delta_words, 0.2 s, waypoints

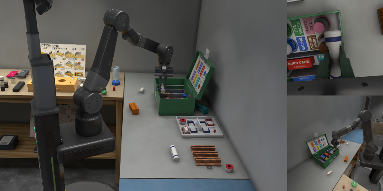R 146 679 1623, 0 100 0, -100 0 -1, 16. Base. Camera 1642, 2 42 91, 100 -4 0

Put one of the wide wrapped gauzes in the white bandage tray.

R right 38 down 1 near 41 ccw 1 close 1
